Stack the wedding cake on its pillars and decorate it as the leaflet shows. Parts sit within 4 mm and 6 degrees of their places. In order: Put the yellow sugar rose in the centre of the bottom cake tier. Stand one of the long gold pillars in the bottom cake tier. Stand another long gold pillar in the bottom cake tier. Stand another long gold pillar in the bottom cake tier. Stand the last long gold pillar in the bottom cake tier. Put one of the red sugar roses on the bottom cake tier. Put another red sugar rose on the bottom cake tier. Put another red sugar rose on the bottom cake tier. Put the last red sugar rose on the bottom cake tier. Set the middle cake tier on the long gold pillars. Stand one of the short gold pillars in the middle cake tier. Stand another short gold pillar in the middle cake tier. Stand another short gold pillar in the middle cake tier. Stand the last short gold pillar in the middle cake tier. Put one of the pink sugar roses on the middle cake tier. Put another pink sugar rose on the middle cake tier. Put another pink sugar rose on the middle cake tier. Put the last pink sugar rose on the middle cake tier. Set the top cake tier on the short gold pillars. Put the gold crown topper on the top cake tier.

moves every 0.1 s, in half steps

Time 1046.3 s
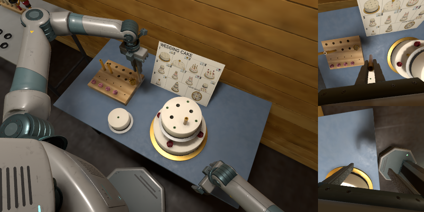C563 R543741272490599510430500428128e589634202 L465700401500600500587500452017e381619397

L599440411
L599442411e607464501
L599442411
L601442412
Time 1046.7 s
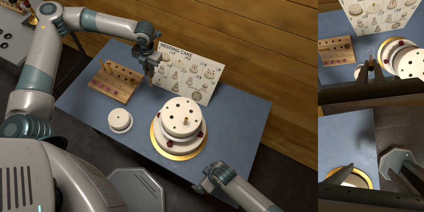C563 R543741272490599510430500428128e589634202 L481691387500600500587500452017e398613397

L599442411
L599442411
L599442411e615460473
L598442413
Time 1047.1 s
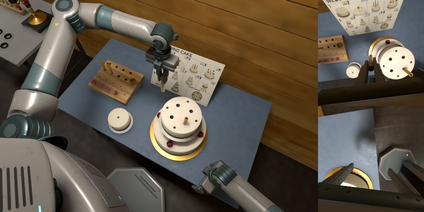C563 R543741272490599510430500428128e589634202 L498682372500600500587500452017e416608395

L598440413
L598442413
L598442413
L598450413
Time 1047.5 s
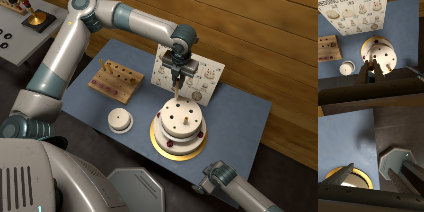C563 R543741272490599510430500428128e589634202 L515672358500600500587500452017e435601388

L592480416e607486444
L583514425
L558546447
L531558469
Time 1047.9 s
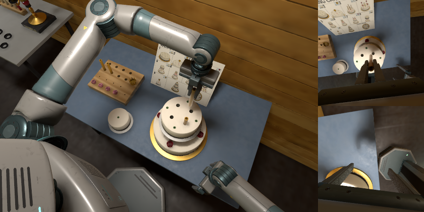C563 R543741272490599510430500428128e589634202 L529672346499600500587501452017e451600379

L511546488
L499524497
hold
hold
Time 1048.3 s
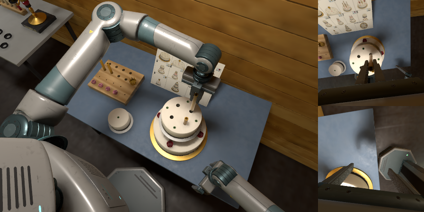C563 R543741272490599510430500428128e589634202 L531678344500600500587500452017e453604379

hold
hold
hold
hold
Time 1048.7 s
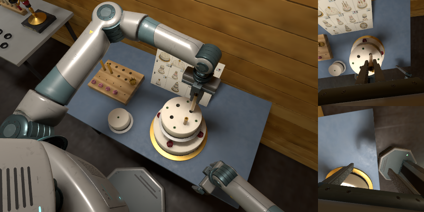C563 R543741272490599510430500428128e589634202 L531678344500600500587500451017e453604379

L494500504
hold
hold
hold
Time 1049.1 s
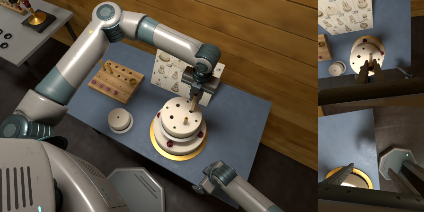C563 R543741272490599510430500428128e589634202 L530678345500600500587500451017e453604379

L497508501
L496518503
L496524503
L496522500
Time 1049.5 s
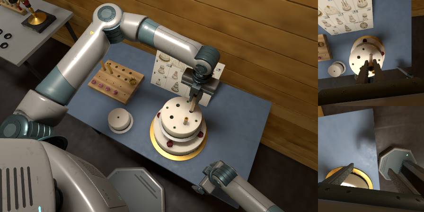C563 R543741272490599510430500428128e589634202 L530681345500600500587500451017e453606379

L496520500
L496518498
L497520501
L497524501
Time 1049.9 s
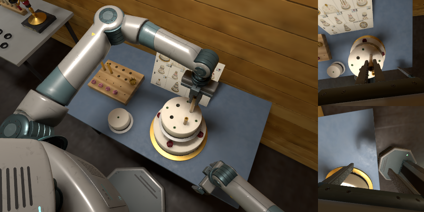C563 R543741272490599510430500428128e589634202 L530685345500600500587500451017e453608380

L497536501e504518500
L496548500
L496558498
L496564498
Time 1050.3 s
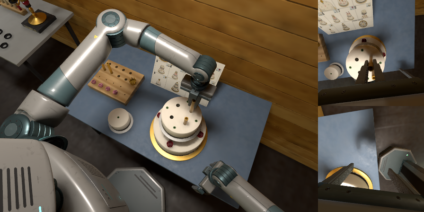C563 R543741272490599510430500428128e589634202 L530693345500600500587500452017e453611380

L497566501
L497562501
L497550501
L496538498
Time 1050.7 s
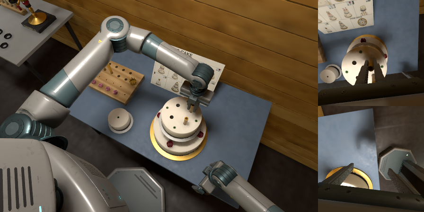C563 R543741272490599510430500428128e589634202 L530703345500600500587500452017e454618380

L496524498
L496514500
hold
hold
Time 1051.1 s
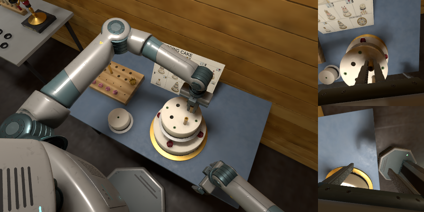C563 R543741272490599510430500428128e589634202 L530705345500600500587500451017e455620380

hold
L497500501500500500513
hold
L498498499
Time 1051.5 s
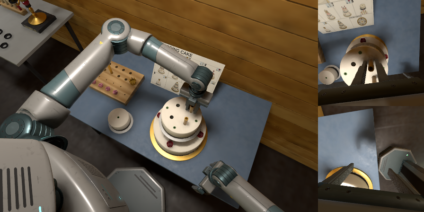C563 R543741272490599510430500428128e589634202 L530706345500600500587500452030e454620380

hold
L496492498
L496470498
L496440500e499462497
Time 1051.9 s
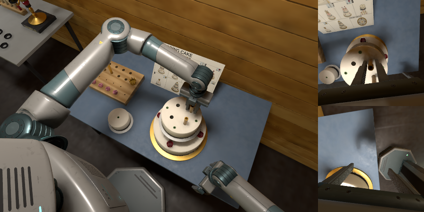C563 R543741272490599510430500428128e589634202 L530703345500600500587500451030e455620380

L495402502
L490378506
L469376522
L445392542
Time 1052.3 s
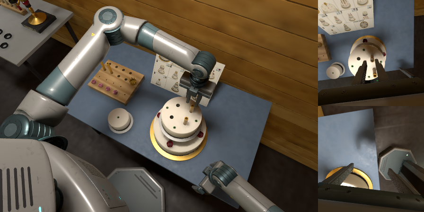C563 R543741272490599510430500428128e589634202 L528685347500600500587500451030e452609381

L417438566e412466541
L399484579
L390522588
L389540587
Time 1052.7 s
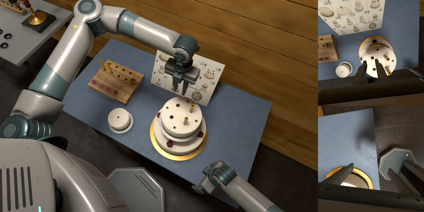C563 R543741272490599510430500428128e589634202 L513682359501600500587499451030e435606388

L390548588
L390548585e385530536
L390550585e386530530
L390550585e387530524
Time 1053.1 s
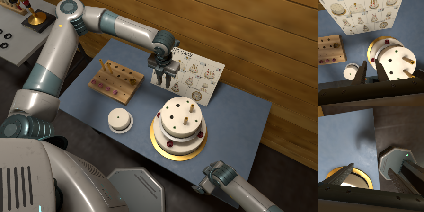C563 R543741272490599510430500428128e589634202 L495690374500600500587500451030e416611395

L390550588e383534519
L390550588500500500506e388536513
L390550588e389530507
L391550586e392530501
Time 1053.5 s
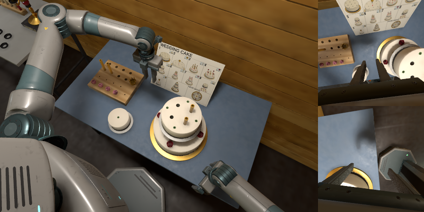C563 R543741272490599510430500428128e589634202 L478699388501600499587499451036e396616398

L391550586
L391548586502500501500
L391548586
L391550586
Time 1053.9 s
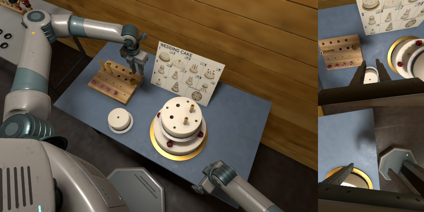C563 R543741272490599510430500428128e589634202 L460707403500600500587500451036e379621397

L391550586e420522484
L391550586e428522484
L391548586e433518482
L391550586e440520481
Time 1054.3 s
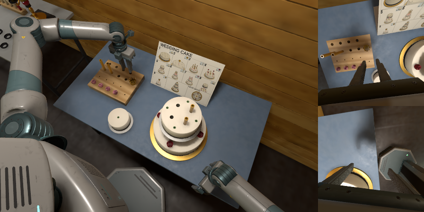C563 R543741272490599510430500428128e589634202 L443716417500600500587500451036e365625394

L391550586e448520483
L391548586e454518484
L391548586e463518485
L391548586
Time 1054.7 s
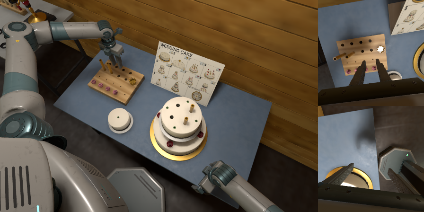C563 R543741272490599510430500428128e589634202 L425724432500600499587499451036e357628391

L394548585
L396548582
L410540571
L428530558
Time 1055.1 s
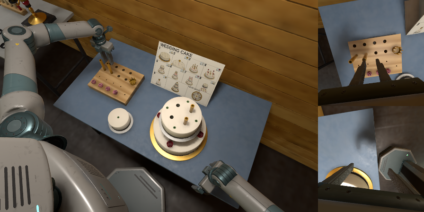C563 R543741272490599510430500428128e589634202 L409732445500600499587499451036e353632390

L455518536
hold
hold
L498496499
hold
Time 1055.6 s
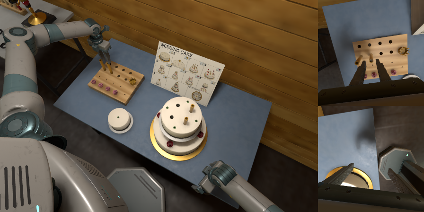C563 R543741272490599510430500428128e589634202 L405734449500600500587500451036e353633389

hold
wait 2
L503496495
L504496493
hold
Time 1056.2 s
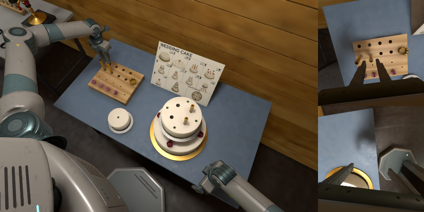C563 R543741272490599510430500428128e589634202 L405734448500600500587500451036e353633389

hold
hold
L499520497
L499542497e522514509
L499566497e530522511
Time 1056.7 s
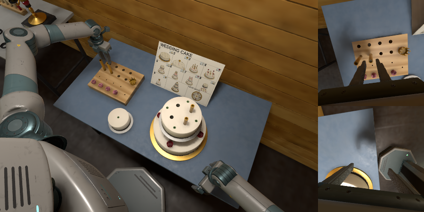C563 R543741272490599510430500428128e589634202 L405736448500600500587500452036e354634390

L499574497
L500566496
L499552497
L499532497
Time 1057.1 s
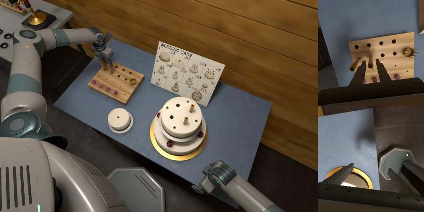C563 R543741272490599510430500428128e589634202 L405748448500600500587500451036e358638391

L499518497
hold
hold
L501498498
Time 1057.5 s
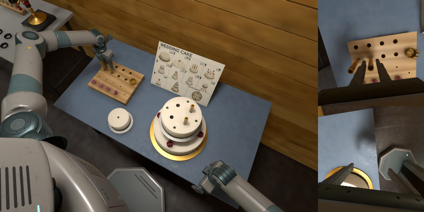C563 R543741272490599510430500428128e589634202 L405751448500600500587500451036e359639391

L501498498500500500476
hold
hold
L499498497500500500492
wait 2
L499470497
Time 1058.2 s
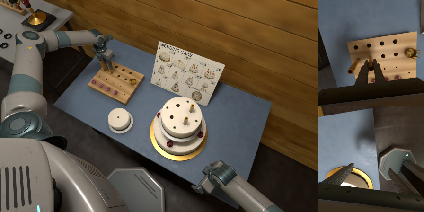C563 R543741272490599510430500428128e589634202 L405751448500600500587500451017e359639391

L499438497
L503396495
L508372488e463448488
L528370467
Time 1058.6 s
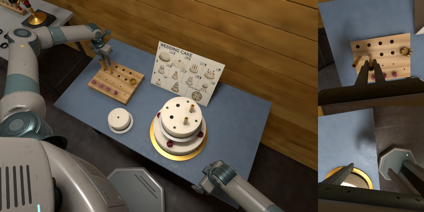C563 R543741272490599510430500428128e589634202 L406738448500600500587500451017e354634390

L549382444
L569406421
L583426407
L590438398
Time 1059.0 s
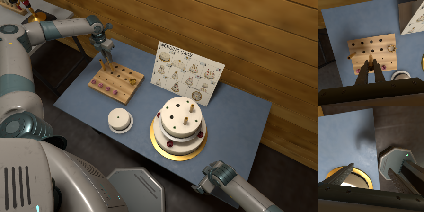C563 R543741272490599510430500428128e589634202 L415721437500600501587500451017e350628388

L592444394e521480511
Re500498504 L594446393e531478514
L594446393e545476518
L595448391
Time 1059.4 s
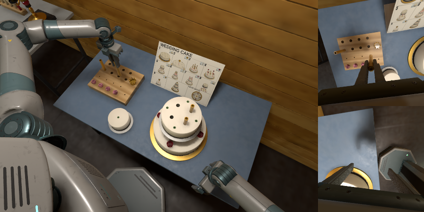C563 R543741272490599510430500428128e589634202 L431713420500600501587500452017e353625390

L594446393
L594446393
L593446392
L593446392e580470523
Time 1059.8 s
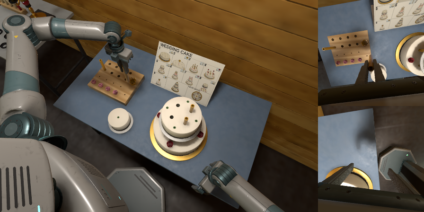C563 R543741272490599510430500428128e589634202 L446704403500600500588500452017e363622393

L592448394
L594446395
L594448395
L594446395
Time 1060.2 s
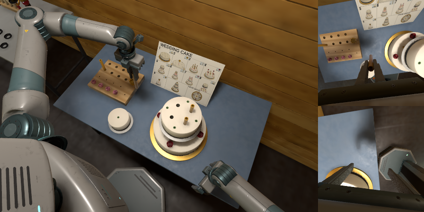C563 R543741272490599510430500428128e589634202 L460697388500600500587500452017e378617396

L593446392e617462508
L593446392e623458502
L592446394
L592446394
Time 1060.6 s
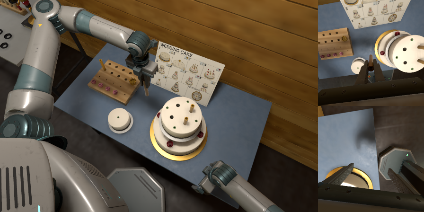C563 R543741272490599510430500428128e589634202 L477687369500600500587500452017e397610397

L594448395
L594448395
L594448395e633458464
L592450394e629458458
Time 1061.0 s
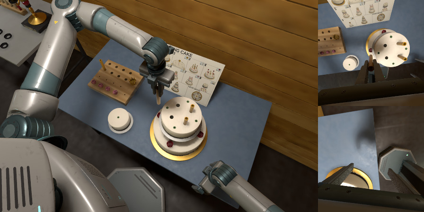C563 R543741272490599510430500428128e589634202 L493679352500600500588500452017e419604393

L587460399e623464452
L568492420
L544522448
L520530474
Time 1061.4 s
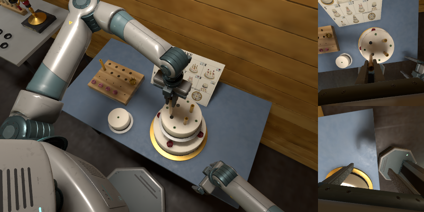C563 R543742272490599510430500428128e589634202 L505676338499600500587501451017e436600387

L505520491
hold
hold
hold
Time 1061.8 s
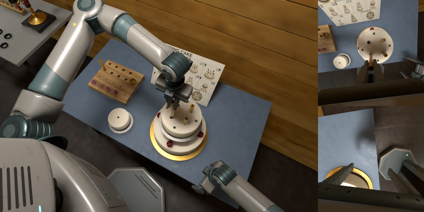C563 R543741272490599510430500428128e589634202 L506679337500600500588500452017e438601386

hold
hold
hold
L495500502
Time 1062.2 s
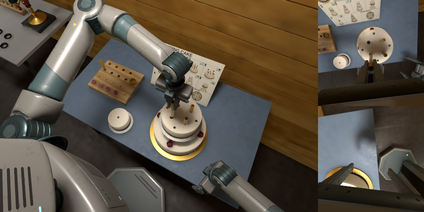C563 R543741272490599510430500428128e589634202 L506679337500600500587500452017e438602386

L495500502
L495500502
hold
hold
L497508501
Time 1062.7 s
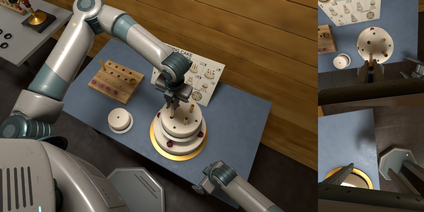C563 R543741272490599510430500428128e589634202 L506679337500600500587500451017e437602387

L497516501
L497522501
L497522501
L497520501
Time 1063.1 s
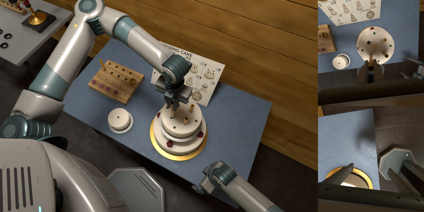C563 R543741272490599510430500428128e589634202 L506682338500600500587500452017e438604387

L497518501
L498520499
L496524498
L496536498
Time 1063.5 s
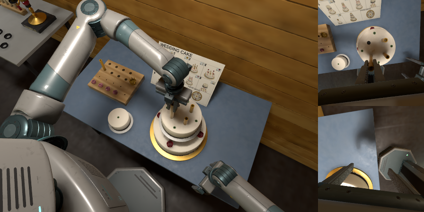C563 R543741272490599510430500428128e589634202 L506686338500600500587500452017e438606387

L497546501
L497558501
L497566501
L498566499e511538501
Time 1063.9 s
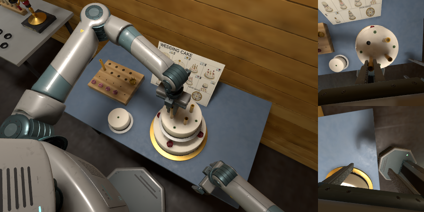C563 R543741272490599510430500428128e589634202 L506694338500600500587500451017e439612388

L496562498
L496550498
L496540500
L497524501
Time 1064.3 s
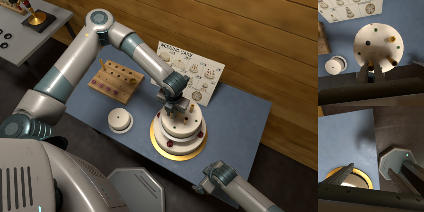C563 R543741272490599510430500428128e589634202 L506704337500600500587500452017e440617388

L497512501
hold
hold
hold
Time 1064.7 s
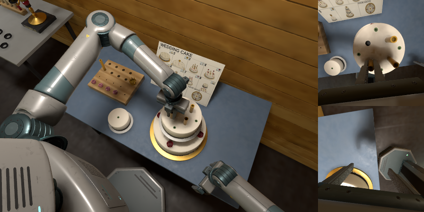C563 R543741272490599510430500428128e589634202 L506705338500600500587500452017e440618388

L498500499500500500513
hold
hold
L496498500
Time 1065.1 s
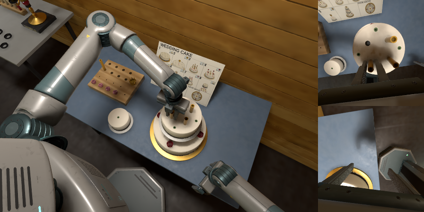C563 R543741272490599510430500428128e589634202 L506706338500600500587500452030e441618388

L496482500
L496456500
L497420501
L495388502
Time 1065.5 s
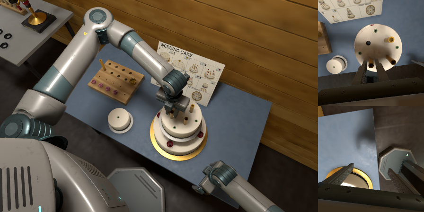C563 R543741272490599510430500428128e589634202 L506698338500600500587500452030e440615388

L481374515e465424502
L460380536
L435414561500496500500
L415462583
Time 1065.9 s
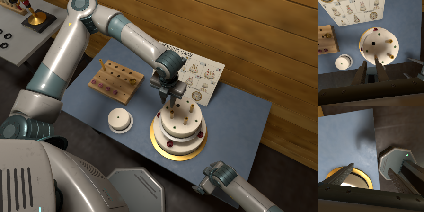C563 R543741272490599510430500428128e589634202 L500680344501600500588500452030e431604390

L405506595500494500500
L399534601500494500500
L400546600499492502500e374536528
L400548600e373536521
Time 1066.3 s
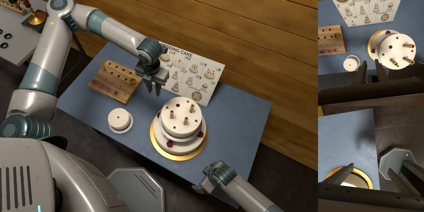C563 R543741272490599510430500428128e589634202 L484685361501600500590499455030e410608396

L401550598502494501500e376536514
L399550597502494501500e376536506
L398550599502492501500
L400550600502492501500
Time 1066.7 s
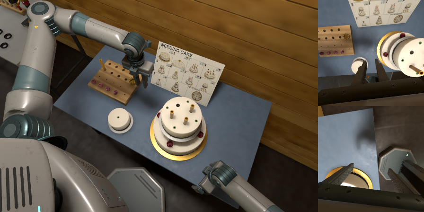C563 R543741272490599510430500428128e589634202 L468694377500600500591500459030e389613397

L400548600502492501506
L401550598502494501500
L401548598500494500500
L401550598500494500500e408524478
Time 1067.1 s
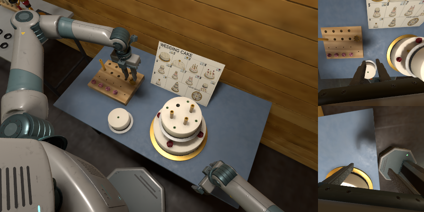C563 R543741272490599510430500428128e589634202 L452702393500600499593499462036e370620395

L401550598500492500500
L401548598502492501500
L403548599
L400550600502494501500
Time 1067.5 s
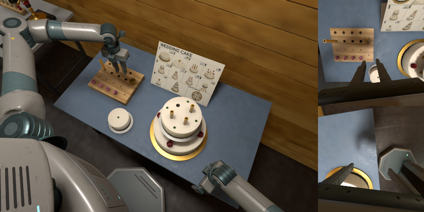C563 R543741272490599510430500428128e589634202 L437711410500600499594500466036e357624391

L401550598502494501500
L401548598502492501500e461516485
L401548598e472510488
L403548599502494501500
